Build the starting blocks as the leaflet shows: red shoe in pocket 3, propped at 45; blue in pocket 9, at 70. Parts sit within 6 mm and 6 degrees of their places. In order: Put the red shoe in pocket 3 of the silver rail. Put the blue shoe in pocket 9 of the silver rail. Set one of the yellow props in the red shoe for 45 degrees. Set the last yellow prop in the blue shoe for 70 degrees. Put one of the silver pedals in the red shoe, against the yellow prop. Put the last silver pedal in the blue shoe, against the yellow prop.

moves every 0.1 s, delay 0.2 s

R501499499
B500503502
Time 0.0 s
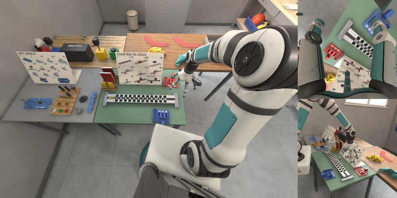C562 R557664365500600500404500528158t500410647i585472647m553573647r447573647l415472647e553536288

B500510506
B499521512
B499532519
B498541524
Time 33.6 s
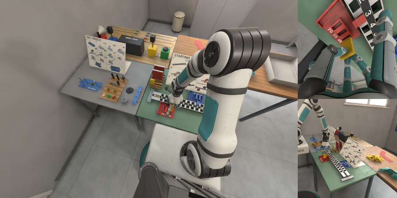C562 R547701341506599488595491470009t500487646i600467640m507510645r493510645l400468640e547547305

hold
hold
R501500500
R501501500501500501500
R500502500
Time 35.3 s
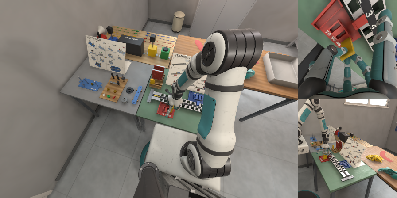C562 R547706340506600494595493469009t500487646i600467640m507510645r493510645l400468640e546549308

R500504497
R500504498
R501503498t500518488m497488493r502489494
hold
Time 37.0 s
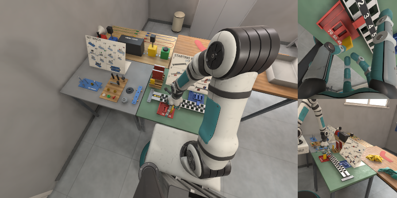C562 R544695342508600499597492477027t500477646i603467638m512517645r488517645l397467638e545541298

R477495537502473497500i510497491l495498495
R477502539502472497500l494498494
R478505539503472498500i507498494r499501500
R478506539503472498500i506498494
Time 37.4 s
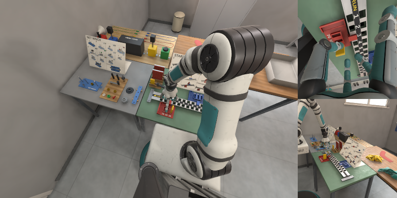C562 R535691357512599505598487515042t500470647i608465634m517523646r483523647l391464632e540544300

R478506538504472498500i504499496
R478506538504472499500i503499497
R478506539504472499500i503499497
R479506539505473500500
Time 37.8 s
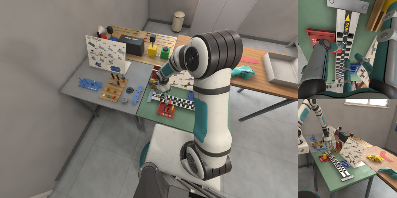C562 R525695375511598514583483553043t500470647i610464632m517524646r483524647l388463629e535551308

R479506538505473500500
R479506538505472500500
R479506538504472500500
R481507536504476501500
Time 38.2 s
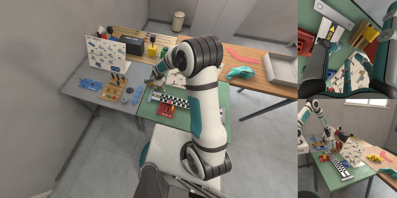C562 R515698392504597523554478581043t500470647i611464631m517524646r483524647l388463629e532559315

R484507532503481501500
R489506523502488501500
R493505514
R498503506501499501500
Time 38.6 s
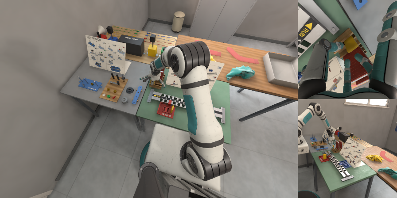C562 R508701406496596527530475592043t500470647i611464631m517524646r483524647l388463629e531567321

R500500500
hold
hold
R501506501t500502500i501499498m499499500r501498500
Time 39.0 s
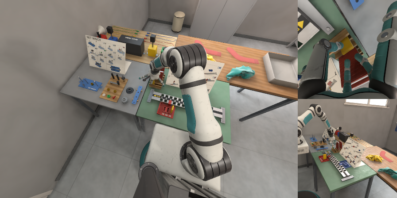C562 R507702408495596527529475592043t500470647i611464631m517524646r483524647l388463629e530569322

R501513503t500506500m497496500r503496500
R500514503t500509500m495494500r505493500
R500511502t500511500i503499497m494492500r507491500
R500507502t500511500m493491500r507490500
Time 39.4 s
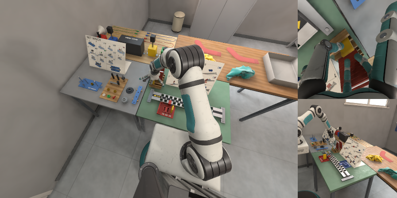C562 R507707409495596527529475592035t500476647i609464633m515521647r485521647l388463629e530573324

R501504500t500511500m493490500r507490500
R501501499t500506500m497495500r504495500
Rt500501499m497495499r503496499
Rt500507495i502499498m497495496r504494495l500500501
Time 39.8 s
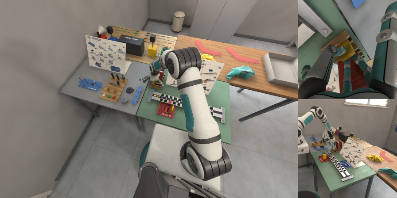C562 R507709410495596528529475592013t500486648i610464632m509512648r492512648l388463629e530575325

Rt500513492i499500501m494491493r506490493l502501502
Rt500517490i496502503m493489492r508488491l506502505
Rt500518490i494502505m493488492r508488492l506502505
Ri494502505r507487491l506502505
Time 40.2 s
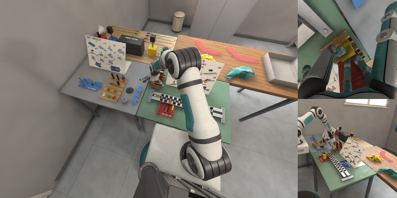C562 R507710410495596527529475592010t500487646i608465634m507511646r493511647l390464631e530575325

Rt500517490i494502505l506502505
Rl506502505
Rm493487492r507486491l506502504
R501498500l506502504
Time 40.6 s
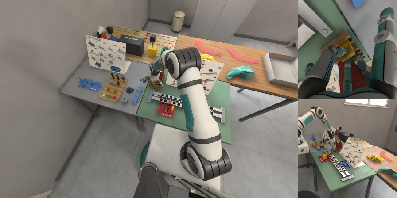C562 R507709410495596527529475592010t500488646i601467639m507511646r493511646l397466637e530575325

Rl506502504
Rl507502504
R500498499l507502504
hold
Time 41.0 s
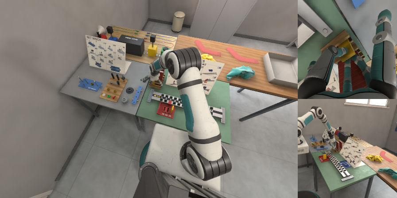C562 R507709410495596527529475592010t500488646i600467640m507511646r493511647l404469642e530575325

Rm494487491r506486491l504502502
R501494499
R501486499
R501474500
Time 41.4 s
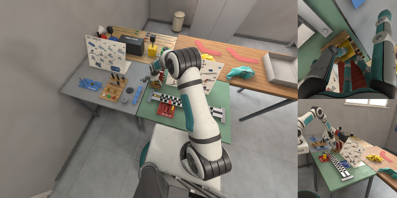C562 R507709410495596527529475592010t500488646i600467640m507511646r493511646l410471645e530574325

R501460499
R505454497500501500500
R512458494500504500500t500517489m495488493r505486492l501500500
R524470489499510500500
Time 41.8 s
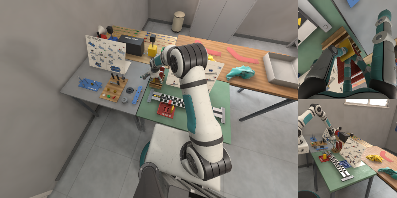C562 R507694410495596528529475592009t500487647i600467640m507510645r493510646l410471645e532565320

R536482484499517501500
R544492481499522502500
R548498480499523502500
R549502480499523502500
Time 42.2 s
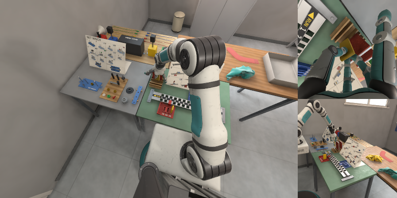C562 R521686404500596527550477583009t500487647i600467640m507510645r493510646l411471645e538556314

R548505480499524502500
R548506480499524502500
R549507480499524502500t500518488m496488494
R549507480500523503500
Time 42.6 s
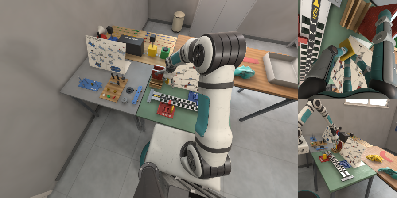C562 R542688396506597525577480561009t500487647i600467640m507510645r493510646l411471645e546552312

R549508481500523503500
R549508482500524502500
R549508481500524502500r504487492
R548508482501523502500
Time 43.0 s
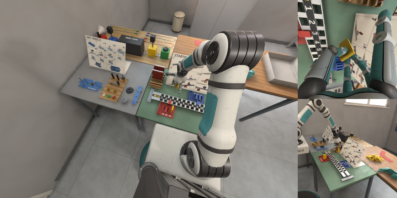C562 R563692388510597522594484530009t500487647i600467640m507510646r493509646l411471645e554552311

R549508482501523502500
R549508482501524501500
R549508482502524501500
R546508484502521501500
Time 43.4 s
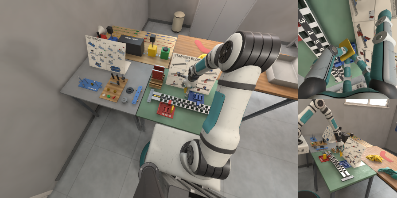C562 R584696381514597519599487496009t500487647i600467640m507510646r493509646l411471645e564552311

R542508485501516501500
R532508488501510500500m497488493r503487493
R520508493500505500500
R510505496
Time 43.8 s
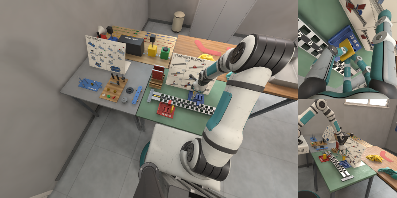C562 R601700375516597517595489471009t500487647i600467640m507510646r493509646l411471645e572555310

hold
hold
hold
Rt500519487m498489494
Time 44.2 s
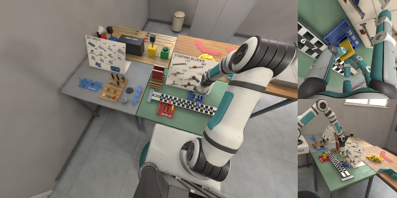C562 R604702374516597516595489470009t500487647i600467640m507510645r493509646l411471645e574556311

hold
R500500500
hold
hold
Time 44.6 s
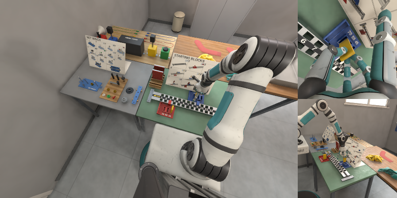C562 R604702374517597516595489470009t500487647i600467640m507510645r493509646l411471645e574556311

hold
R500499498501500500500t500520487r502487494
R500501499501499501500
R501503499502498502500
R502504499
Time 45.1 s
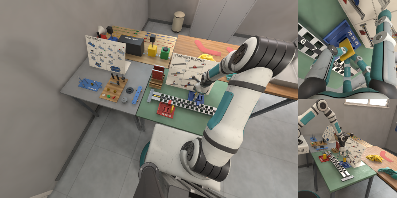C562 R604703375516597517595490470009t500487647i600467640m507510645r492509646l411471645e574556311

R501503498
R500502497
R499501496m499488494r502487493
R500501497499500501500
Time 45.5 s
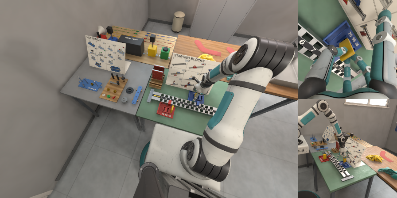C562 R604704374515597519595491471009t500487647i600467640m507510645r492509646l411471645e575557312

R500502500497500501500
R501503502496500501500
R501504503497500501500
R502503503497500501500
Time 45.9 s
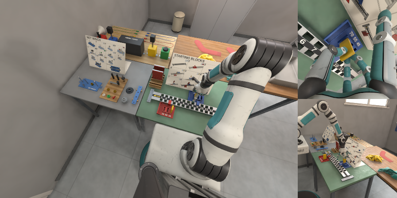C562 R604706374513598515596491472009t500487647i600467640m507510645r493509646l411471645e576559313

R501504502497500501500
R501503502498500501500
R501504500
R501504500
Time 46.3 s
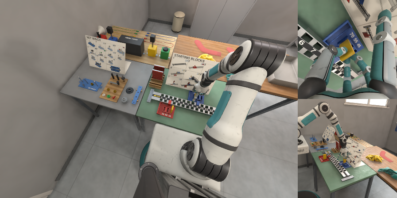C562 R604708376512599511596491472009t500487647i600467640m507510645r493509646l411471645e576562315

R500503499500500500500
hold
hold
R500498499t500518489m498492496r501489495
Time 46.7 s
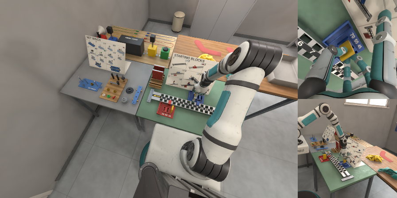C562 R604710376512599510596491472009t500487647i600467640m507510645r493509646l411471645e577563316

Rt500508496m500496498r500495498
R500498499t500499500m501500500r500501500
R500497499
R500494498t500500499m501501500r499501500
R499489498t500500499
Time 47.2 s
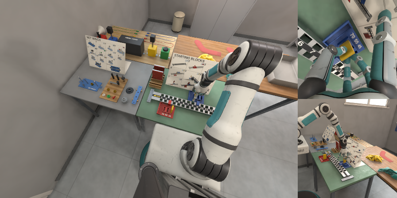C562 R604709376512599510596491472012t500485648i600467640m508511646r492510646l411471645e576563316

R496475497500499500500t500499499i501500499m501502499r498502499l498499499
R491462498500497500500t500494500i504499497m504505500r495505500l493498497
R479459504499490500500t500491500i507498494m506508501r494508500l488496493
R467464512498481501500t500489500i509497493m507510501r493510501l487496492
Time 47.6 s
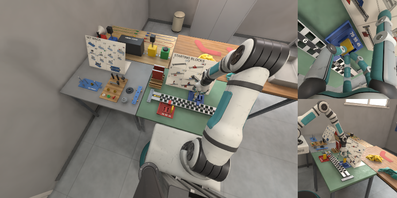C562 R602699375512599511596491474016t500483647i600467640m509512645r491512646l409471644e574556311

R458474519497476501500t500491500i509497493m506509501r494509501l487496491
R453482524497474501500i507498494l490497493
R450488526498473501500l492497494
R450491527498472501500i503499497r499502500l494498495
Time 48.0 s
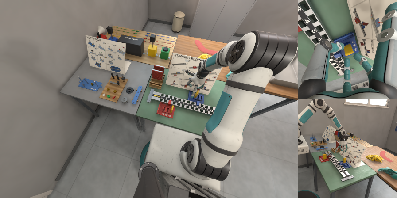C562 R585687383508599511599492507041t500471647i610464632m517523646r483522647l394466635e565551309

R450494528498472500500l496498496
R450496528498473500500
R450496528498473500500
R450496528498473500500l499500499
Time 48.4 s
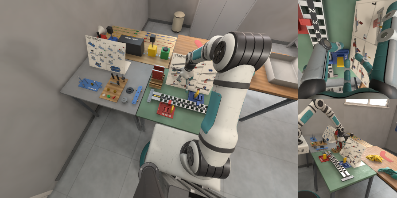C562 R563685396504600509588492547043t500471647i611464631m517524647r482524647l388464630e556554314

R450497529498473500500
R451498529498473499500
R451498528499473499500
R451498528499473499500
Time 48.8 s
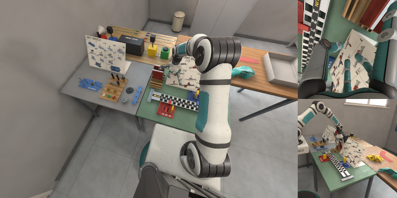C562 R541684408502600506562494578043t500471647i611464631m517524647r482524647l388463629e546563321

R456499525499478499500
R463501521499484500500
R475502514500491500500
R486504508501496500500
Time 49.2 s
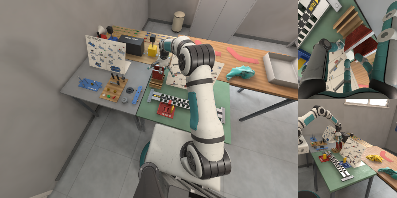C562 R522684419502600505533495594043t500471647i611464631m517524647r482524647l387463629e538575327

R495502502
R499500500
hold
hold
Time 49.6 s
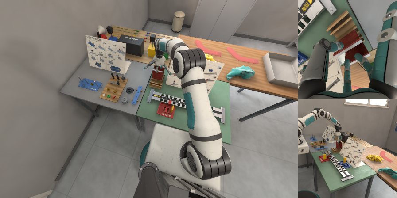C562 R518685422502600505529494595043t500471647i611464631m517524647r482524647l387463629e536578328

hold
hold
R502498498
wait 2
R501499498
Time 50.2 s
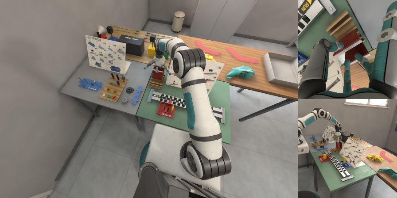C562 R518685422502600505529494595043t500471647i611464631m517524647r482524647l387463629e536578328

hold
hold
R500505497501500500500t500504500i502499498m498497500r503497500
R499512496502500499500t500507500m496494500r505494500
R499514497t500510500m494492500r506491500
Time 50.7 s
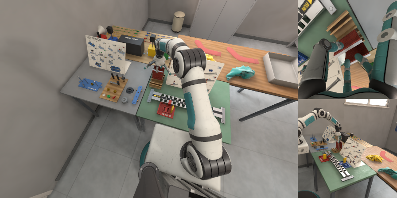C562 R518686422502600506529494595042t500471647i611464631m517524647r483524647l387463629e536578328

R500511499t500511500m493491500r507490500
R501507499t500511500m493490500r507490500
R501503499t500503498m498497498r502497498
Rt500512494i498501502m493490494r507490494l502500502
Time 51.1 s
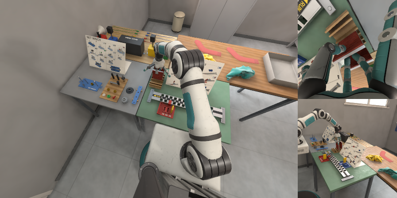C562 R518692421502600507529493595018t500484647i612463630m510514647r490514648l387463629e535580329

Rt500520487i496501504m489485489r511484488l504501503
Rt500526482i493502506m487481486r514481485l506502505
Ri492502506r512481486l506502505
Ri494502505l506502505
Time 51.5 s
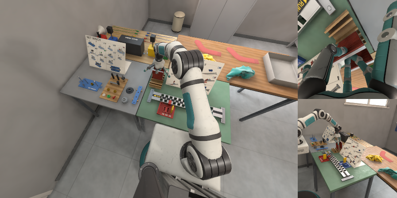C562 R518692421502600507529493595010t500487645i609464633m507511645r493511645l391464632e535580329

Rt500524483i494502505m490482487r510482487l506502505
Ri494502504l506502504
Ri496502503l506502504
Rr510481487l506502504
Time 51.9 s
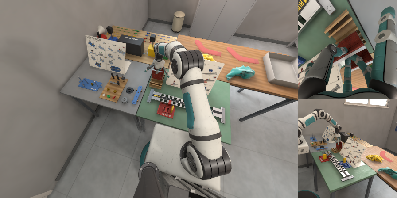C562 R518692421502600507529493595010t500487645i601467639m507511645r494511645l398467637e535580329

Ri497501502l506502504
Ri497501502m491482487l506502504
Rr509481486l507502504
Rl506502503
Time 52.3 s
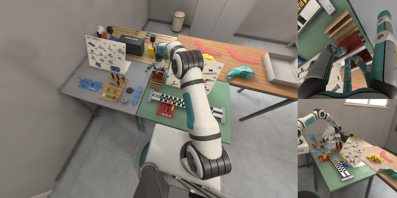C562 R518692421502600507529493595010t500487645i598468641m507511645r494511646l405469642e535580329

R500491498
R500481497
R500466496
R500455494
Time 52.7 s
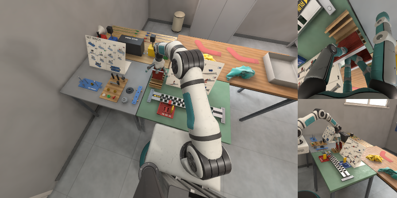C562 R518689421502600507529493595010t500487645i597469642m507511645r494511645l410471645e535578328

R501456488499503501500m492481487r508480486
R504465480496507501500
R508477472493513502500
R510485466491518503500
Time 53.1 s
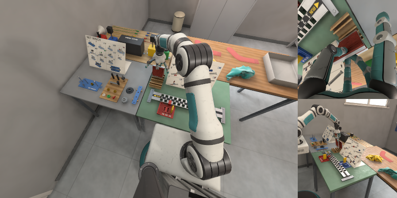C562 R518673416502600505534495594010t500487645i597469642m507511645r493511645l410471645e536567322

R512492462490521504500
R513495460489522506500
R513498459490522507500
R514500460490521507500t500525482m493481487r507480486
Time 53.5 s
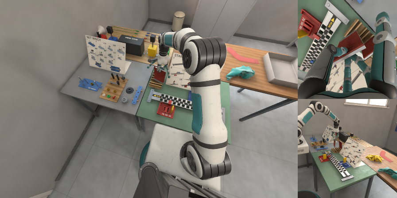C562 R523669401495599491560510580010t500487645i597469642m507511645r493511645l410471645e541559317

R515501460491521508500
R515502460492522508500
R516502460492522509500
R516503460493521510500m493481488r506480487
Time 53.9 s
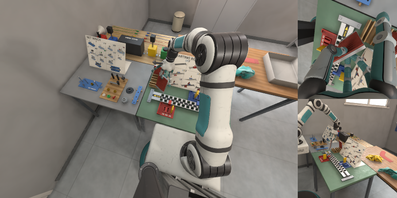C562 R528671383479596483580527554010t500487645i597469642m507510645r493510645l410471645e547551310

R517505460494521510500
R517506460495521511500
R517507461496521511500
R517509461496521511500
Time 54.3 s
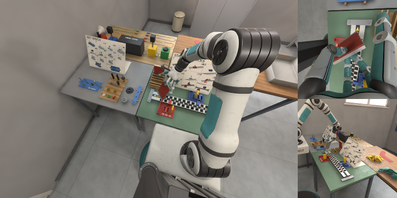C562 R534673367460590484587543524010t500487646i597469642m507510645r493510645l410471645e555545304

R517511462497521512500
R517514463498521512500t500526480m495481488r505480487
R516519465499521512500
R515524468500521511500
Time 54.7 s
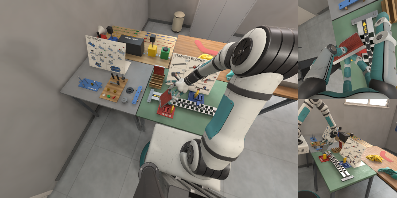C562 R540679351442581497581558495010t500486646i597469642m507510645r493510645l410471645e563543299

R512528475501518510500
R508530483501514508500
R504524490501508505500
R502515495501503502500m496481489r504480488
